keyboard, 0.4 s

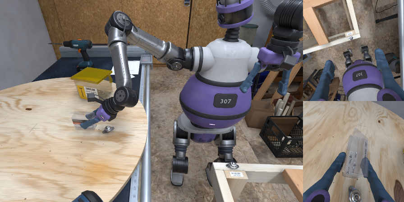R -264 461 539, -82 58 6, 7 1 100, 38. L 342 269 459, -4 100 -2, -100 -4 7, 100. Camera 557, 0 56 83, 100 1 0

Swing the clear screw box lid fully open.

R> d58 r1 s18 q16 x9 L> a22 f23 s7 k3 e5 j7
